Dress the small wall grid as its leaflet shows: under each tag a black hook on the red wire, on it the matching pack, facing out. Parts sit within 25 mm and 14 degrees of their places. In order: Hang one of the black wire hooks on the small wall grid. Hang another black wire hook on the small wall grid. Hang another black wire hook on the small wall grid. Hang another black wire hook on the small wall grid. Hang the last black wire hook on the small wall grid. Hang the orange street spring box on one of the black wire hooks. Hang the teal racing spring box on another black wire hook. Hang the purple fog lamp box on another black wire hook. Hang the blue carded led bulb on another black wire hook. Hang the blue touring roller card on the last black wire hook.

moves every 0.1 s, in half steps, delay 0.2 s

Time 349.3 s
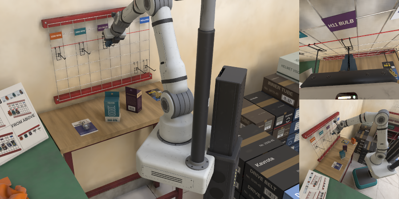C528 R444660710457575551585514551003e510579606

R498514506
R500516500
R500514500
R500510500
R500506500
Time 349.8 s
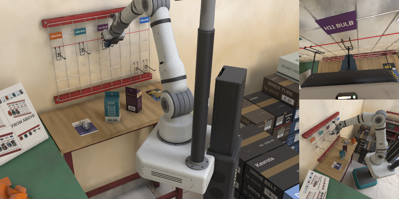C528 R443663713457575551585514551003e508581610

hold
hold
R500500500498500499521
hold
hold
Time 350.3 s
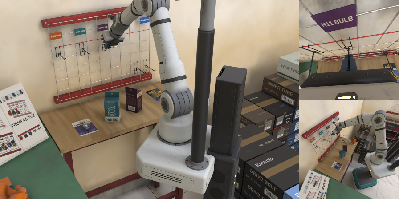C528 R443665713457575551585513551003e508581610

R500500500
hold
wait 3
R506482492
R515466489
R526462491502500501500
